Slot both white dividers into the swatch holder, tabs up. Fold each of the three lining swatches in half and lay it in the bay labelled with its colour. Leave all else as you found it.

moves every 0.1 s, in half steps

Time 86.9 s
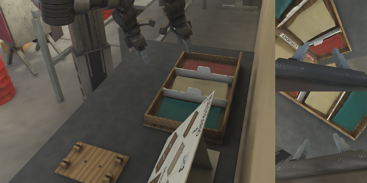C537 R497639491527596511536500407070e436561442 L544638509527596510463500593069e568534520

R498500499500500500500
hold
L499500502
hold
hold
hold
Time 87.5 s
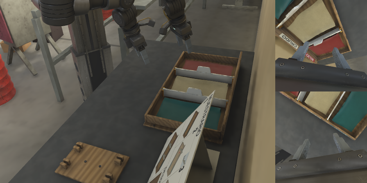C537 R497639491527596511536500407070e436562442 L544638509527596511463500593069e568534520

hold
hold
hold
hold
hold
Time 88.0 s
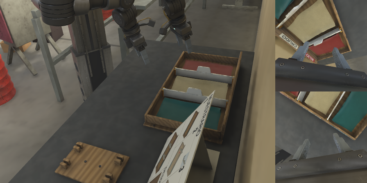C537 R497639491527596511536500407070e436562442 L544638509526596511463500593069e568534520

done
